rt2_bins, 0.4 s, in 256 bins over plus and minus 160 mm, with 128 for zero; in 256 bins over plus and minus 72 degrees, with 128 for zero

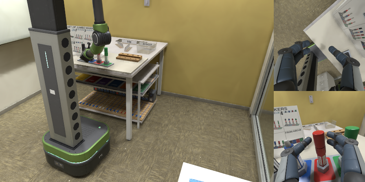R 398 20 902, 100 -8 0, -8 -100 -3, 40, tips 0 -29 145, 12 28 147, -12 28 147. L 330 456 962, 0 0 -100, 80 -60 0, 50, tips 0 34 146, 12 -33 147, -12 -33 147. Base. Camera -1124 -1146 1437, 80 40 -45, 46 -89 2

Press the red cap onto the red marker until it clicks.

0 128 128 137 128 128 128 169 128 128 128 128 128 128 128 128 128 128 128 128 128 128 128 154 128 128 128 128 128 128 128 128 128 128 128 128
